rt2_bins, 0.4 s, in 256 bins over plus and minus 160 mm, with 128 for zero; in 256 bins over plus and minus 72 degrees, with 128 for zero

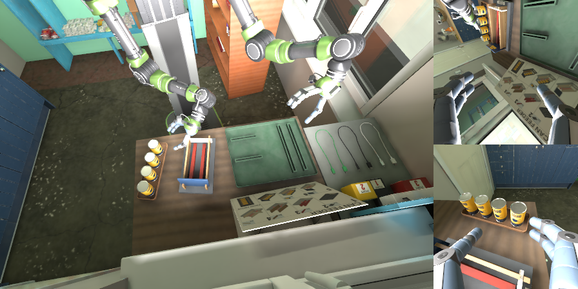R 481 -164 957, -7 -82 -57, -100 8 1, 80, tips 0 -49 146, 12 48 147, -12 48 147. L 674 312 1140, 19 -80 -56, 34 59 -73, 109, tips 0 64 146, 12 -62 147, -12 -62 147. Base. Camera 956 -114 1734, -42 14 -90, 38 92 -4

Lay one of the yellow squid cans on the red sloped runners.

0 129 129 128 128 128 128 93 128 128 128 128 128 128 128 128 128 129 129 127 128 128 128 34 128 128 128 128 128 128 128 128 128 121 114 130
